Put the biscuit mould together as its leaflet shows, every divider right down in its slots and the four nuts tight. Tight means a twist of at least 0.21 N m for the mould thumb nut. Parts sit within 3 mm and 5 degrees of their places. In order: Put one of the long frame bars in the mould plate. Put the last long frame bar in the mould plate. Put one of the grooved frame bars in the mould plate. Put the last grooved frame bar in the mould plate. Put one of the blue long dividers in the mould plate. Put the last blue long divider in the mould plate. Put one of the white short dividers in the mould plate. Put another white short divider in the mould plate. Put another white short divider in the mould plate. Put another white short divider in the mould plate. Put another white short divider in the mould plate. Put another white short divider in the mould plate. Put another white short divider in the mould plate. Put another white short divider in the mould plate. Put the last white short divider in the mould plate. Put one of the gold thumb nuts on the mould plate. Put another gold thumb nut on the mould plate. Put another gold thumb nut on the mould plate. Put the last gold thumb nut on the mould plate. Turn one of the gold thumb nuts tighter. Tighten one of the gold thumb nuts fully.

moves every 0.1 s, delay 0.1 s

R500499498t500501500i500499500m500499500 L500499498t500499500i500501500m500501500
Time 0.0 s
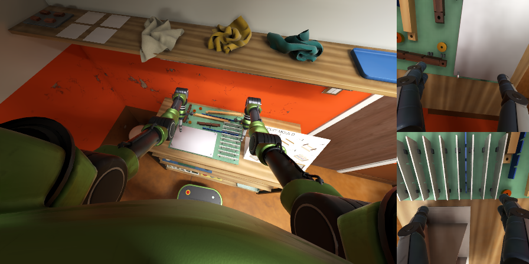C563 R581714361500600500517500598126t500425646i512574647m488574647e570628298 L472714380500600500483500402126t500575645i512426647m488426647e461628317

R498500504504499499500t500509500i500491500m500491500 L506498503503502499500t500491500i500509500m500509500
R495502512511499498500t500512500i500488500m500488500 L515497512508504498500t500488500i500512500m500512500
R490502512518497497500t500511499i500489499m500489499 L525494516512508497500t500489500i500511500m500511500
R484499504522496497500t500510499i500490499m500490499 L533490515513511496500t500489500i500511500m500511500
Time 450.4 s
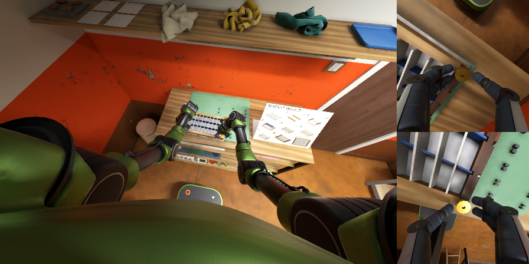C563 R547725355509600502597491524033t500474646i512524646m488524647e559646272 L473725372501600500404501472036t500527645i512474646m488474647e464642297

R506487520501543504500 L499485498501572501500
R511491536502526505500 L497480493501566501500
R516494550503515506500 L496474484501554501500
R517495551503510505500 L494465474501544501500
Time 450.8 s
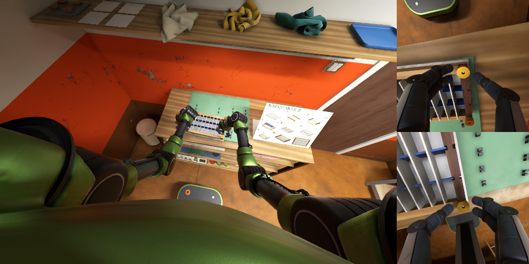C563 R549720360506600498593493465033t500474646i512525646m488524647e559647270 L473721373501600499414501551036t500527645i512474646m488474647e460649284

R515495544503508505500 L492458465501539501500
R511496530 L492457462501534500500
L493462465501528500500
L495473474500520500500
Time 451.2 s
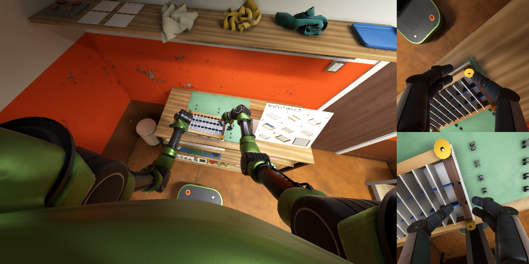C563 R553719374501600500590499456033t500474646i512525646m488524647e562641282 L471710363500600500445500583036t500527645i512474646m488474647e454653266

L497484485
hold
hold
R500499500
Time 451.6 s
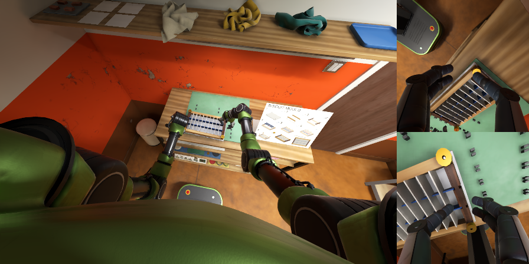C563 R554719376500600500589500455033t500474646i512525646m488524647e563639285 L470703358500600500460500592036t500527645i512474646m488474647e452654260

hold
hold
hold
hold
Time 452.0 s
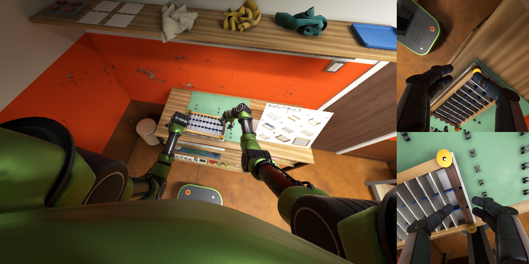C563 R554719376500600500589500455033t500474646i512525646m488524647e562639284 L470703358500600500460500592036t500527645i512474646m488474647e452654259

R499499499
hold
hold
B503500500
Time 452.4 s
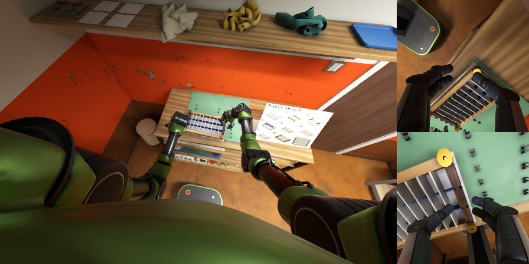C563 R554719376500600500589500455033t500474646i512525646m488524647e562639284 L470703358500600500460500592036t500527645i512474646m488474647e452654259

B513500500
B526500500
B537500500
L501503505500500500500 B542499500
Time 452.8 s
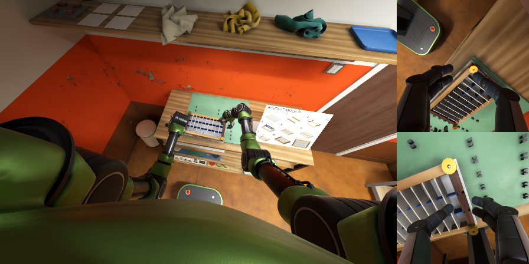C562 R554718378500600501589500455033t500474646i512525646m488524647e563639286 L470703360500600500460500592036t500527645i512474646m488474647e452655261

B540499500
R500500500 B533500500
B520500500
hold
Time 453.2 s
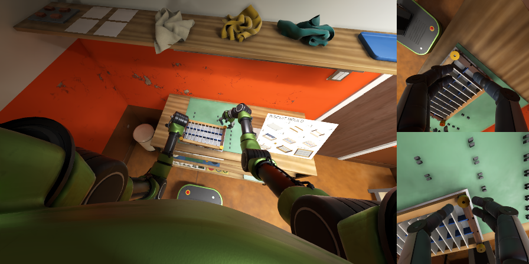C563 R553720375500600500589500455033t500474646i512525646m488524647e562639282 L470704357500600500460500592036t500527645i512474646m488474647e451654256

hold
hold
hold
hold
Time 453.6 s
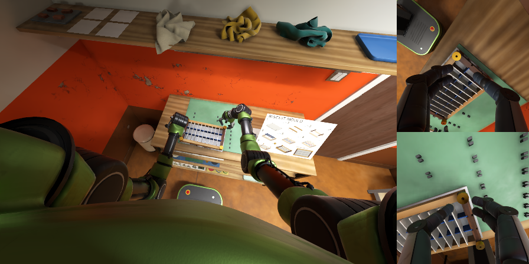C563 R553718376500600501589500455033t500474646i512525646m488524647e563640285 L470703358500600501460499592036t500527645i512474646m488474647e452655260

hold
L500500501
hold
hold
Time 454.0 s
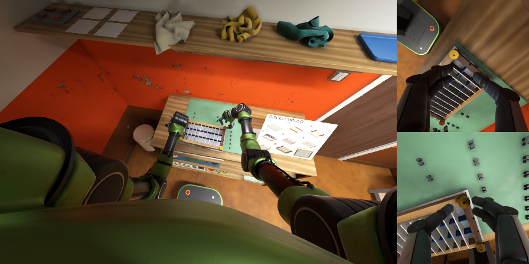C563 R553719375500600500589500455033t500474646i512525646m488524647e562639283 L470704357500600500460500592036t500527645i512474646m488474647e451654258

hold
hold
hold
hold
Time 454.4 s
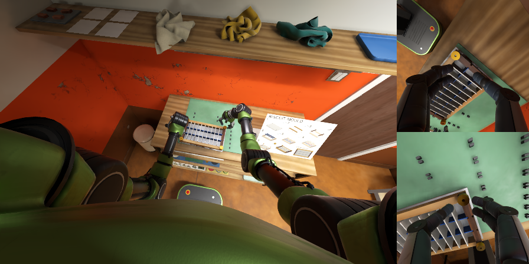C563 R553719376500600501589500455033t500474646i512525646m488524647e562640285 L470703358500600500460500592036t500527645i512474646m488474647e452654259

hold
R500507499
R501515498
R501521499
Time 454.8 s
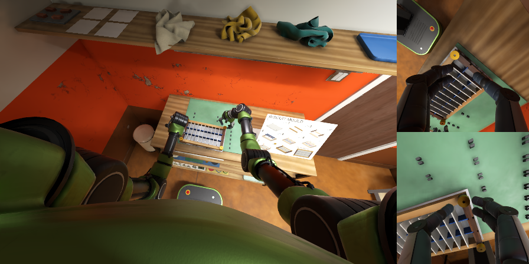C563 R553720376500600500589500455033t500474646i512525646m488524647e562639284 L470703358500600500460500592036t500527645i512474646m488474647e452654259

R501521499
R500515500
R500509499500500500500
hold
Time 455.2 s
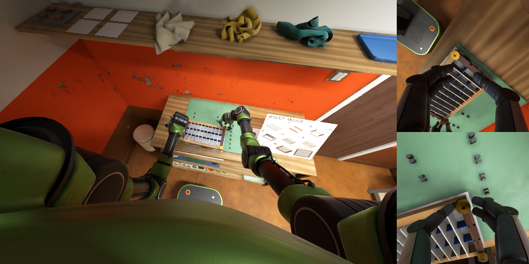C563 R554726376500600500589500455033t500474646i512525646m488524647e563637288 L470703358500600500460500592036t500527645i512474646m488474647e452654259

hold
hold
hold
R500499498t500505500i500496500m500495500
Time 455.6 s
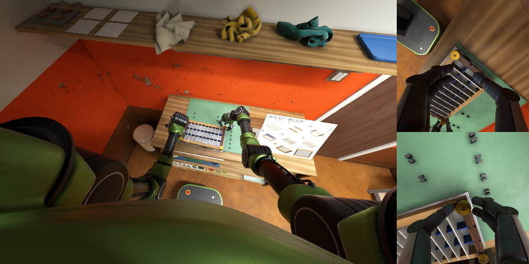C563 R554726376500600500589500455033t500474646i512525646m488524647e563637288 L470703358500600500460500592036t500527645i512474646m488474647e452654259

Ri500495500m500494500
R500498498t500505500m500494500
Rt500505500i500495500m500494500
Rt500505500i500495500m500494500
